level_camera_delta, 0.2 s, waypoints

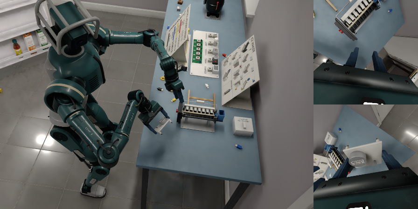R 90 1156 844, 60 78 -15, -63 36 -69, 87. L 182 1107 977, 36 90 -23, 39 -37 -84, 40. Base. Camera 1371, 5 76 64, 100 -6 0

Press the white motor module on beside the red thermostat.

R485523537487491491490 L500500500 B500500500
